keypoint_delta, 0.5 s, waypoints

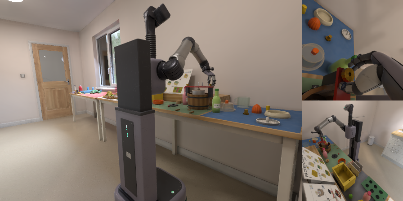R 470 53 1134, 0 100 0, 18 0 -98, 38, tips 12 14 105, 20 64 106, 5 64 105, -8 34 51. Base. Camera 998, -1 15 99, 100 3 0

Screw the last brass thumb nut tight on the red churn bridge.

R500501500472500479531499522t500501500i500500500m500500500r500499504 B500500500
